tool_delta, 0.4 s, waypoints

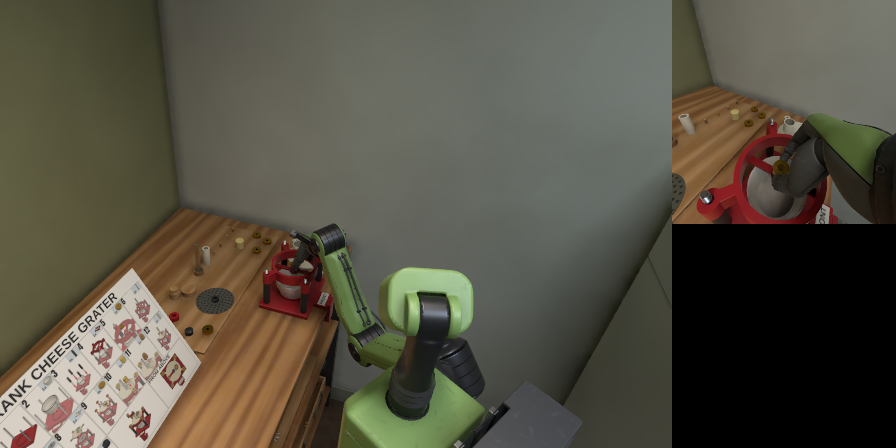R -42 869 1079, -43 90 4, 13 2 99, 10, tips 15 28 124, 15 63 125, 6 44 67, -10 41 60. Base. Camera 1849, 5 56 83, 100 -9 0

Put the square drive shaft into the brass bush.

R498500504499499498490t500505499i501494499m500500500r500500500 B500500500
